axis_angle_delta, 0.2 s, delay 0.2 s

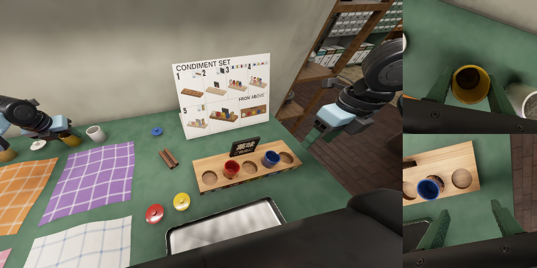R 375 -392 160, 0 -1 -100, 7 -100 1, 66. L 674 441 40, 36 6 -93, 15 -99 0, 51. Base. Head -12 48. Camera 207 -16 461, 65 -14 -74, -21 -98 0

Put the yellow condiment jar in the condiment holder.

right position: 0.0 0.0 0.0
left position: -0.1 0.0 1.0; gripper: 4.5
base: 0.0 0.0 0.0
